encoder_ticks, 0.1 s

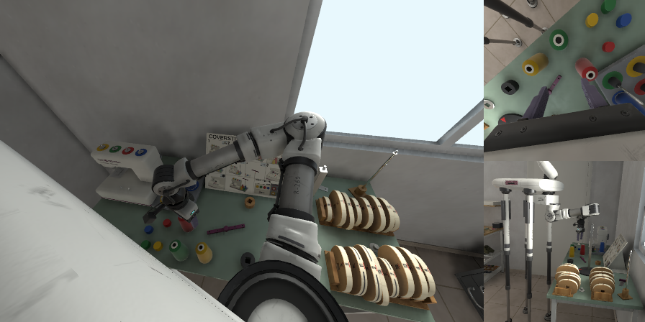R joints -4 103 -100 132 -86 73 -43, 371 331 921, -1 -1 -100, 6 100 -1, 63. Torso joints 686. Base. Head 29 46. Camera 241 39 1479, 61 33 -72, 48 -88 0
2002,3225,908,3547,1070,2884,1564,63,686,0,0,2048,2373,2568

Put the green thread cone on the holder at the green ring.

1926,3210,886,3567,1038,2874,1663,63,686,0,0,2048,2373,2568
